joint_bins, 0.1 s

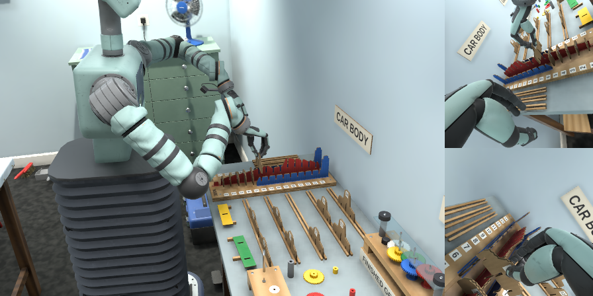R joints 39 17 -42 112 45 -119 87, 460 -34 102, 6 -5 -100, 99 14 5, 0, tips 13 33 104, 18 45 105, 4 44 106. L joints 52 78 -59 129 78 -53 38, 408 193 137, 0 0 -100, -70 71 0, 30, tips 12 -18 105, 18 -60 106, 4 -61 105. Torso joints 286. Base. Camera 265 -1309 751, 5 90 -43, 100 -8 -5

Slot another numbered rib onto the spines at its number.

126 130 125 126 123 135 127 0 128 128 128 128 128 128 128 128 128 128 128 128 128 128 128 128 95 128 128 128 128 128 128 128 128 128 128 128 128 128
